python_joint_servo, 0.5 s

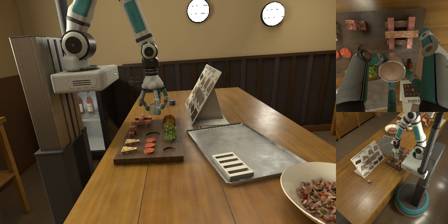R joints 0 16 146 1 18 -33, 360 2 129, 0 1 -100, 85 53 0, 53, tips 0 -35 146, 89 -29 145, 21 28 147, -20 27 147, -91 -30 145. Torso joints 878. Base. Camera 425 -957 402, 0 95 -30, 100 -2 -7
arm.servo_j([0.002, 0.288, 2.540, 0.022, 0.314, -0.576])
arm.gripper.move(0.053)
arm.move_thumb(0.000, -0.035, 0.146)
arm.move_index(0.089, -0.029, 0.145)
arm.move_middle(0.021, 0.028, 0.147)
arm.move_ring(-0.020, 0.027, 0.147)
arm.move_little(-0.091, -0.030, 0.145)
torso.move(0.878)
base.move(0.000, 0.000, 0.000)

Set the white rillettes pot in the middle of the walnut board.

arm.servo_j([0.292, 0.381, 2.519, -0.008, 0.242, -0.937])
arm.gripper.move(0.038)
arm.move_thumb(0.000, -0.025, 0.143)
arm.move_middle(0.014, 0.020, 0.143)
arm.move_ring(-0.014, 0.020, 0.143)
arm.move_little(-0.091, -0.029, 0.144)
base.move(0.000, 0.000, -0.001)
